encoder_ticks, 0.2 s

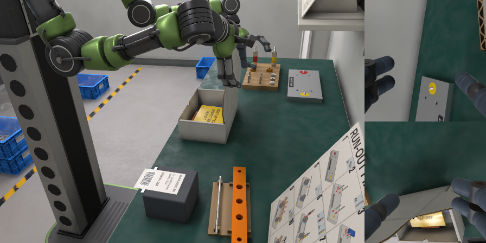R joints 0 16 94 59 -80 108, 627 -79 1076, 26 36 -90, -21 -88 -42, 56, tips 0 -37 146, 12 36 147, -12 36 147. L joints 23 13 81 26 -89 -38, 648 301 984, 78 -42 -47, -54 -7 -84, 65, tips 0 42 145, 12 -41 147, -12 -40 147. Torso joints 776. Base. Camera 751 -895 1417, -29 81 -51, 95 30 -7
2051,2224,3123,2720,1135,3272,56,0,-37,146,12,36,147,-12,36,147,2306,2196,2973,2344,1035,1611,65,0,42,145,12,-41,147,-12,-40,147,776,0,0,2048

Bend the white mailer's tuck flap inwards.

2052,2209,3115,2816,1198,3396,55,0,-37,146,12,36,147,-12,36,147,2300,2206,2970,2333,1014,1640,65,0,42,145,12,-41,146,-12,-41,147,776,0,0,2048
